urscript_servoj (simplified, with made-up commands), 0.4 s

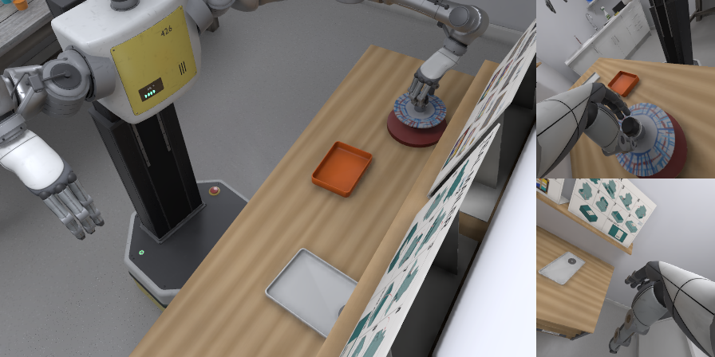R joints 58 117 -28 110 -71 76 -157, 444 -409 496, 0 0 -100, 100 0 0, 104, tips 9 -10 133, 25 112 135, 7 113 135, -11 113 131. L joints 47 71 -40 64 117 -98 -99, 578 544 130, 0 0 -100, 20 98 0, 43, tips 14 -22 134, 25 -80 135, 6 -82 135, -11 -81 131. Torso joints 731. Base. Camera 1070 -522 1187, -46 41 -78, 73 68 -7
right: servoj([1.0106, 2.0342, -0.4941, 1.9184, -1.2368, 1.3224, -2.7371])
right: rq_move(0)
right: set_thumb([0.009, -0.010, 0.133])
right: set_index([0.025, 0.112, 0.135])
right: set_middle([0.007, 0.113, 0.135])
right: set_ring([-0.011, 0.113, 0.131])
left: servoj([0.8288, 1.2370, -0.6980, 1.1232, 2.0381, -1.7073, -1.7233])
left: rq_move(149)
left: set_thumb([0.014, -0.022, 0.134])
left: set_index([0.025, -0.080, 0.135])
left: set_middle([0.006, -0.082, 0.135])
left: set_ring([-0.011, -0.081, 0.131])
set_torso([0.731])
set_base([0.000, 0.000, 0.0000])

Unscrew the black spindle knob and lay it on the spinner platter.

left: servoj([0.8220, 1.2310, -0.6982, 1.1199, 2.0320, -1.6999, -1.7296])
left: rq_move(154)
left: set_index([0.025, -0.079, 0.135])
left: set_middle([0.006, -0.080, 0.135])
left: set_ring([-0.011, -0.080, 0.131])
